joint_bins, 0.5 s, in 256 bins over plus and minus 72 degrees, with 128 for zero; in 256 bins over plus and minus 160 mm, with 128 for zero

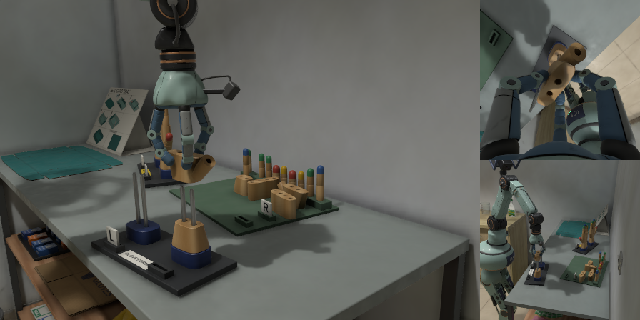R joints 32 18 107 3 51 138, 390 -241 211, 0 0 -100, -99 -14 0, 37, tips 0 -29 147, 22 12 146, -22 13 147. Torso joints 313. Base. Camera 24 -882 372, 59 78 -22, 79 -61 -3

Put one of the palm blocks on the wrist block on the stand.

128 128 129 128 126 127 40 128 128 128 128 128 128 128 128 128 128 128 128 128
